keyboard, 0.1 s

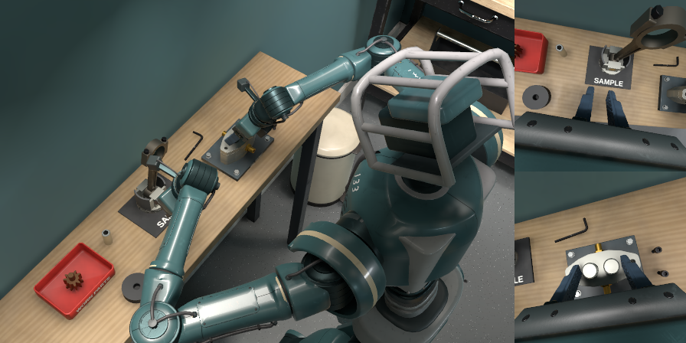R 2 1240 1021, -41 86 29, 58 0 82, 68. L -148 1174 760, -36 88 31, 65 0 76, 22. Base. Camera 1320, 3 81 58, 100 -4 0

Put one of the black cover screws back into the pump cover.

R> r2 z8
